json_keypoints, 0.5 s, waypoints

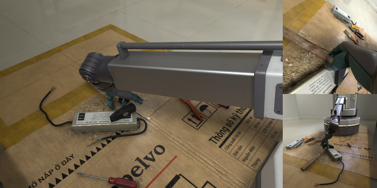R 796 84 56, 11 20 -97, -19 -96 -22, 17, tips 15 38 123, 23 73 124, 4 69 126, -18 141 93, -39 121 81. Camera 325 434 655, 51 -53 -68, -72 -69 0
{"arm": {"points": [783.8, 60.0, 172.4, 799.9, 102.2, 59.6, 792.9, 66.3, 51.4], "thumb": [15.2, 38.5, 123.3], "index": [22.8, 73.3, 123.9], "middle": [3.7, 68.5, 126.2], "ring": [-17.6, 141.2, 92.9], "little": [-38.6, 120.8, 80.7]}}

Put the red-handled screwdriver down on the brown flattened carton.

{"arm": {"points": [783.0, 59.7, 175.2, 797.5, 94.6, 60.7, 793.3, 73.1, 55.9], "thumb": [16.2, 72.5, 106.3], "index": [21.2, 57.5, 121.8], "middle": [4.4, 54.5, 122.1], "ring": [-17.5, 140.6, 93.3], "little": [-38.6, 120.9, 80.8]}}
